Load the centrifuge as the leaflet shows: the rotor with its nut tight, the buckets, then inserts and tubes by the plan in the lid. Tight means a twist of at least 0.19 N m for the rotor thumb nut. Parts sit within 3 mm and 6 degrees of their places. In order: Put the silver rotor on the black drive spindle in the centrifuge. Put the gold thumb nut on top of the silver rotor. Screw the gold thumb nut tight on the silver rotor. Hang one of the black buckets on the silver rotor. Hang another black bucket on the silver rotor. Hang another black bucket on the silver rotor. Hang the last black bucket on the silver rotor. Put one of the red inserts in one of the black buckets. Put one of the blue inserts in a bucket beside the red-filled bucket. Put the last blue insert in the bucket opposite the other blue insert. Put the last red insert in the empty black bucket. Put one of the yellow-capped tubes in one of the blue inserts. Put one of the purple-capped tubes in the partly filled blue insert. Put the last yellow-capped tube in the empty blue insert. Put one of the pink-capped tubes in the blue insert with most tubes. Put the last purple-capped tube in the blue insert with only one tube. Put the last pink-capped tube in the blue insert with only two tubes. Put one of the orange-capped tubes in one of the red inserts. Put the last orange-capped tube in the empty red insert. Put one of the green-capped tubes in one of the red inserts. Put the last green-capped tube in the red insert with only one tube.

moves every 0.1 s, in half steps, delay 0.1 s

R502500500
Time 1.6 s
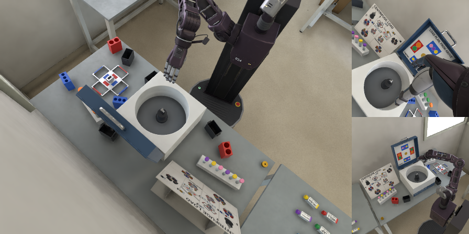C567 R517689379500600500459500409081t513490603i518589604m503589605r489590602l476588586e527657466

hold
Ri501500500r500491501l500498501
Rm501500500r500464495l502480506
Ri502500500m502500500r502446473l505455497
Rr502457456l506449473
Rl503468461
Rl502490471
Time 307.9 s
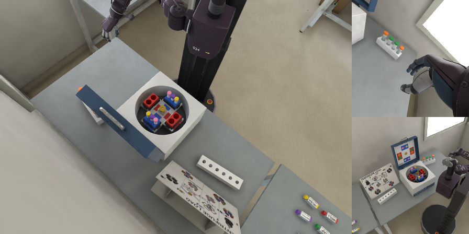C567 R436728454500600499423499436034t513516605i520562605m505563605r491533556l482533550e484692529

R492508460500494500500
R489514441500492500500
R484524417500490500500
R479532401500486500500e413510436
R477538391500484502500
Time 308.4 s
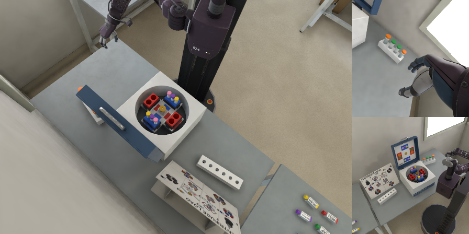C567 R433732441501600499427500432053t513506605i520572605m505572605r491533556l482533550e470692519

R477540387500484502500
R478542383500484502500
R478542383500484500500
R478544383500484500500
R477544385500484502500
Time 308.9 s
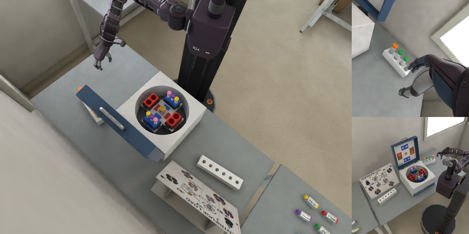C567 R427742414501600500437500422053t513506605i520572605m505572605r491533556l482533550e451693496

R477542385500484502500
R477542385500484502500
R477542385500484502500
R477542387498484502500
R479538397498486502500
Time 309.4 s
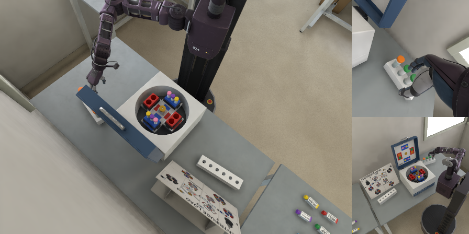C567 R422753386501600501448501415053t513506605i520572605m505572605r491533556l482533550e442697469

R480534411498488502500
R485530431500490502500e501514426
R488528447498492502500e503510438
R492520468
R497516484
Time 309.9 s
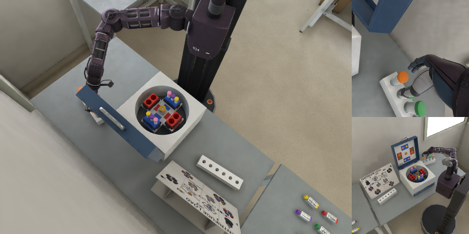C567 R418761367501600500456501410053t513506605i520572605m505572605r491533556l482533550e442701451

hold
hold
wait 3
R502498502
hold
hold
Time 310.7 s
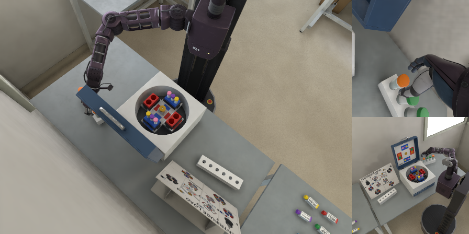C567 R417763366500600500456500410053t513506605i520572605m505572605r491533556l482533550e442701451

R502498502
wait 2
R504514500t500503499i500495500m500495500
R504526498502500500500
R504528498t500504500i500495500m500495500
R502518498t500505500i500495500m500495500
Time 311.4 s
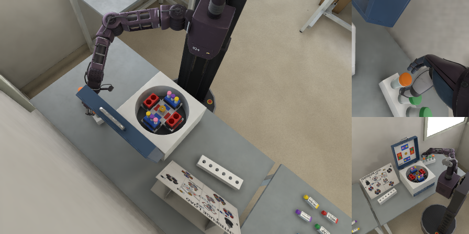C567 R417767366500600501456501410045t513509604i520567605m505567605r491533556l482533550e443703450

Rt500505500i500495500m500495500
Rt500504500i500495500m500495500
Rt500504500i500495500m500495500
Rt500504500i500495500m500495500
Rt500504500i500495500m500495500
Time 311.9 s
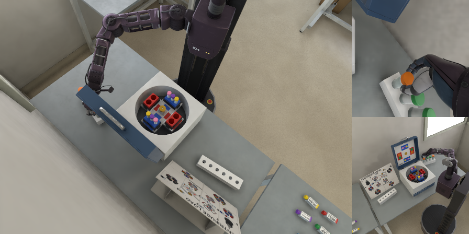C567 R417768366500600501456501410031t513516604i520559605m505560605r491533556l482533550e443703449

Rt499504500i500495500m500495500
Rt500501500i500499500m501500500
Rt500508499i499497499m500498499r500501499
Rt501515497i499494498m500495498r500500497l501500498
Rt502519495i499491497m499492497
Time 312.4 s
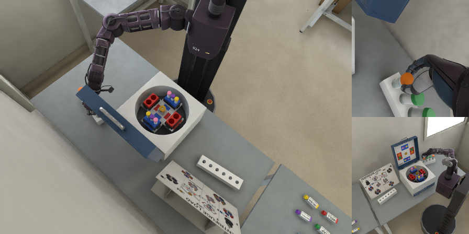C567 R417768366500600501456501410028t513517605i520557605m505558605r492534555l482532549e443703449

R502496502
R504490502t502518496i499490498m500490497r500500498l501500498
R504478500r500500498
R504466500r500500498l500500498
R502456500t501518495i498490497r500500498l500500498
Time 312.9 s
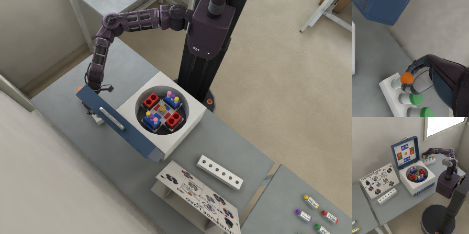C567 R417765366500600500456500410027t513518605i520557606m505557605r492533551l483533546e443702450

R502450500
R502452500r500500498l500501498
R504454500
R502464500
R502474502r500501499l500501499
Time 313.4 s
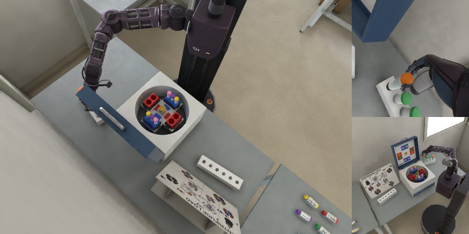C567 R417754366500600500456500410026t513518604i520557605m505557605r492533549l482533544e442699452

R502486502
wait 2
Rr500501499l500501499
hold
R504494500
R506486500
R512470503500498502500r499501499
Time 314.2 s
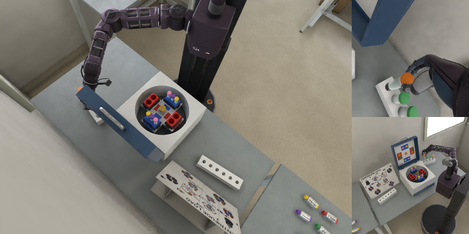C567 R417752366500600501456501410026t513518604i520557605m505557605r492535547l482535542e442698452

R522452507500496500500
R539434512500494500500
R559422517500492500500
R577416520500488500500
R589416518500486500500
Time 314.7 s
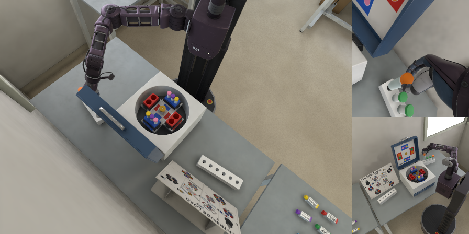C567 R426738369500600500460500408026t513518604i520557605m505557605r491536547l482535542e442694458

R599420515502482500500e501474514
R606426511502480500500
R610432505502480498500
R614440499502480498500
R619448490502478498500
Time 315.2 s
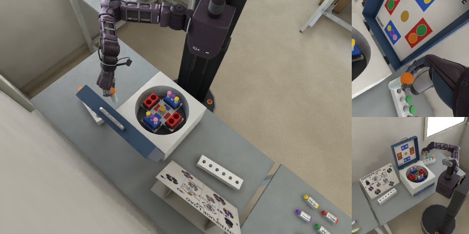C567 R450721372499600500474500403026t513518604i520557605m505557605r491536547l482535542e442689458

R621458482502478500500e506470448
R623468474500478498500e511458442
R622476468500480498500e517448437
R622486464500480498500e523450427
R620494458502482500500e530450419
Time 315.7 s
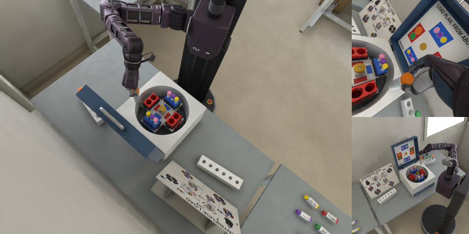C567 R478712366500600501491501400026t513518604i520557605m505557605r491536547l482535542e445679443

R616504453500484500500e538458412
R613512447500486500500e544470406
R607518449500488500500
R594522452500492500500
R578526460500494498500
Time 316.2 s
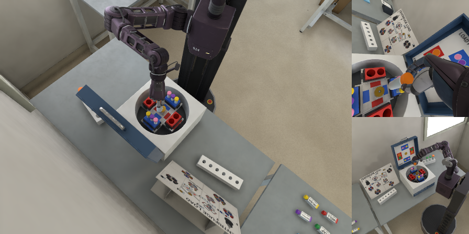C567 R505715354499600502504502400026t513518604i520557605m505557605r491536547l482535542e456672421

R558526467
R541524478498498500500
R525518487
R512512497
R506506500
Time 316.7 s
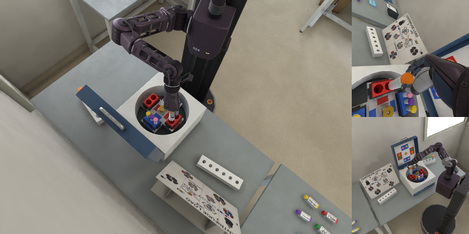C567 R516720348499600502506502400026t513518604i520557605m505557605r491536547l482535542e461674412

hold
hold
hold
R502500500
R500502500500498500500
R500508500
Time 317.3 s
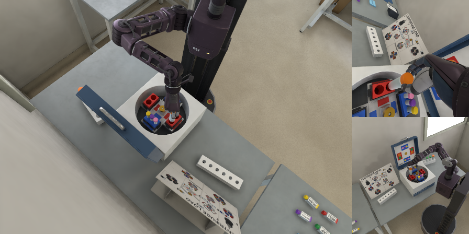C567 R516721348499600502506502400026t513518604i520557605m505557605r491536547l482535542e461675412

R502510500
R504514502
R504516502
R502522502e502502498
R502528500e500506498
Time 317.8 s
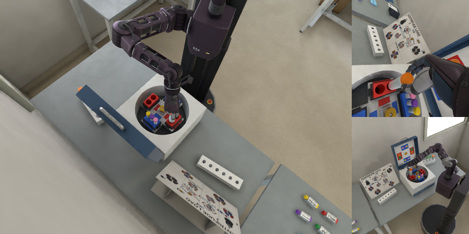C567 R516725348499600502507502400026t513518604i520557605m505557605r491536547l482535542e461677412

R502546500
R504562500
R502566498i499491498
R504558498
R504540500
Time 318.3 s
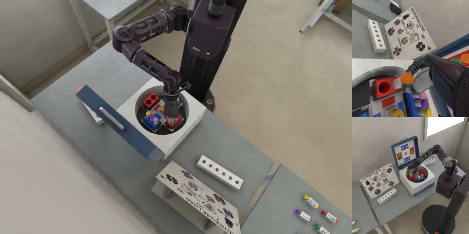C567 R516739347499600502507502400026t513518604i520557606m505557605r491536547l482535542e461684410

R502522500
R502512502
R502506500
hold
R502500500
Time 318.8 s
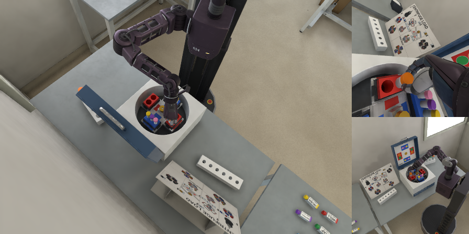C567 R516742347499600502507502400027t513518604i520557606m505557605r491536547l482535542e461686409

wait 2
Rt501510498i500495499m499495498
R502498502t500499500i500499500m500499500
Rt500498500i500502500m500502500
R502496500t500496500i499505500m501504500
R502492500t500491500i500513500m500512500r500500501l500500501
R502484500t500489500i500515500m500514500r500498505l500498504
R500474504t500493500i500510499m500510500r500499504l500499503
